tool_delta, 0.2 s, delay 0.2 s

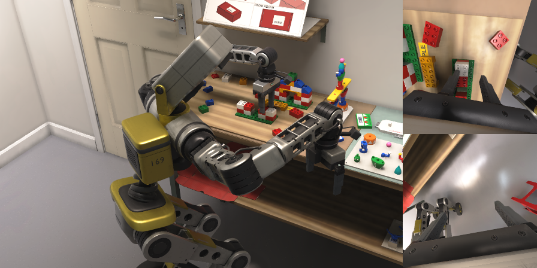R 274 915 1119, 0 100 0, 45 0 -89, 110. L 174 998 1668, -1 100 0, -67 0 -74, 46. Base. Camera 1074, -4 55 83, 100 8 0

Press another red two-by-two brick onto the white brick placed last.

R500500500 L571542504500500546500 B500500500
